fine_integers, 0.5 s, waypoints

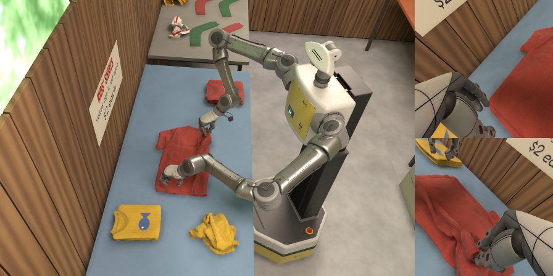R 497 -227 95, 0 0 -100, 100 -6 0, 0, tips 17 41 135, 26 53 135, 7 53 136, -11 51 132. L 743 49 110, 0 1 -100, -76 65 1, 36, tips 14 -25 134, 25 -76 135, 7 -77 135, -11 -77 131. Base. Camera 946 1076 1590, -22 -63 -74, -96 29 4
49665,-22715,9473,22811,21567,19,0,1682,4076,13529,2587,5288,13533,707,5264,13625,-1126,5147,13155,74267,4877,11005,-13186,28467,130,3588,1429,-2471,13443,2527,-7649,13505,660,-7708,13541,-1106,-7744,13148,0,0,0

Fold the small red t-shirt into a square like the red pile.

47156,-22262,12891,21591,22794,64,21,2381,8969,10630,1675,2692,12057,505,3654,12703,-1127,5186,13148,74266,4833,11044,-13186,28463,127,3598,1411,-2422,13444,2530,-7642,13507,697,-7822,13540,-1102,-7663,13119,5,-52,-2
